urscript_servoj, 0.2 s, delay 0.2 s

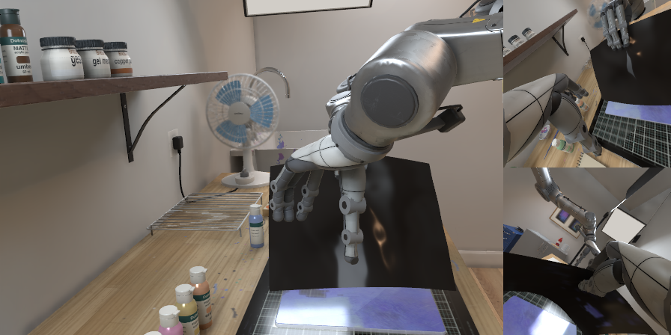R joints 60 26 -85 105 -10 -4 71, 443 234 226, 1 66 -75, 0 75 66, 0, tips 17 41 135, 26 54 136, 7 55 136, -11 52 132. L joints -12 83 4 121 102 -43 -30, 486 442 202, 12 -12 -99, -67 72 -17, 104, tips 9 10 133, 24 -107 136, 7 -112 136, -11 -113 131. Torso joints 794. Camera 445 988 406, 22 -95 -21, -97 -22 -7
servoj([1.0546, 0.4615, -1.4908, 1.8366, -0.1724, -0.0639, 1.2375]) # right
rq_move(255) # right
set_thumb([0.017, 0.041, 0.135]) # right
set_index([0.026, 0.054, 0.136]) # right
set_middle([0.007, 0.055, 0.136]) # right
set_ring([-0.011, 0.052, 0.132]) # right
servoj([-0.2150, 1.4565, 0.0644, 2.1166, 1.7738, -0.7533, -0.5219]) # left
rq_move(0) # left
set_thumb([0.009, 0.010, 0.133]) # left
set_index([0.024, -0.107, 0.136]) # left
set_middle([0.007, -0.112, 0.136]) # left
set_ring([-0.011, -0.113, 0.131]) # left
set_torso([0.794])

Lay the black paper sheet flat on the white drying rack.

servoj([1.0428, 0.5057, -1.4493, 1.9431, -0.1797, -0.1780, 1.2620]) # right
set_thumb([0.018, 0.049, 0.133]) # right
set_index([0.024, 0.049, 0.134]) # right
set_middle([0.006, 0.053, 0.134]) # right
set_ring([-0.011, 0.051, 0.132]) # right
servoj([-0.2135, 1.4556, 0.0633, 2.1144, 1.7746, -0.7543, -0.5237]) # left
set_index([0.025, -0.112, 0.135]) # left
set_middle([0.007, -0.113, 0.136]) # left
